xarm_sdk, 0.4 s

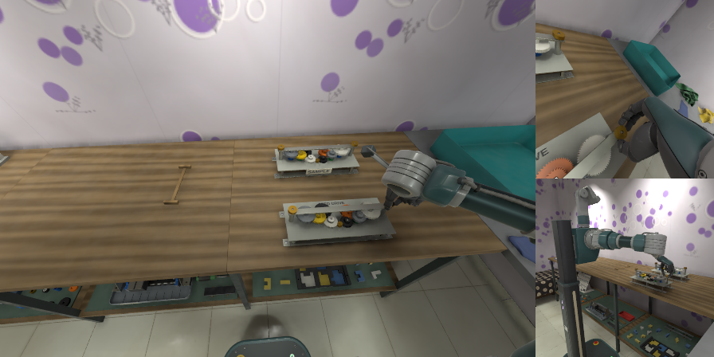R 438 -389 113, 1 -1 -100, 44 -90 1, 21, tips 9 29 123, 23 67 126, 6 63 124, -10 43 56, -22 42 51. Base. Camera 130 -11 590, 67 -5 -74, -7 -100 0
arm.set_servo_cartesian([437.8, -389.4, 112.8, 179.5, -0.3, 26.1])
arm.set_gripper_position(184)
arm.move_thumb(8.9, 29.3, 123.4)
arm.move_index(23.0, 67.0, 125.7)
arm.move_middle(5.5, 63.1, 124.2)
arm.move_ring(-10.0, 43.2, 56.0)
arm.move_little(-21.9, 41.6, 50.7)
base.move(0.0, 0.0, 0.0)

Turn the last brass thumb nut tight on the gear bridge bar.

arm.set_servo_cartesian([438.9, -388.3, 112.0, 179.9, -0.3, 26.4])
arm.set_gripper_position(298)
arm.move_thumb(14.8, 23.2, 124.4)
arm.move_index(23.1, 70.3, 125.7)
arm.move_middle(6.6, 72.3, 125.0)
arm.move_ring(-10.0, 39.2, 61.5)
arm.move_little(-22.0, 39.4, 54.9)
